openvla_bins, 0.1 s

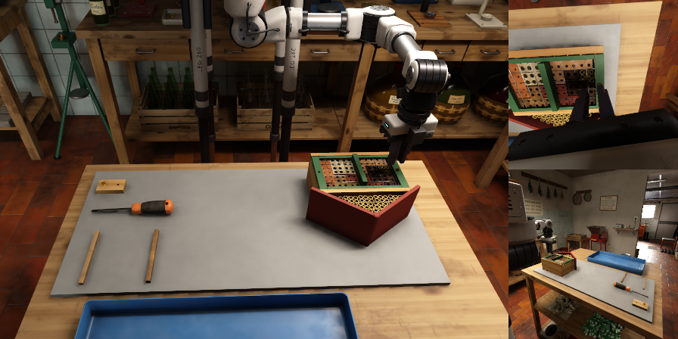R 348 -28 941, -2 73 68, 97 -14 18, 16. Base. Camera 754, 2 -74 -67

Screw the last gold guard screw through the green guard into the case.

110 128 128 128 117 117 37 128 128 128
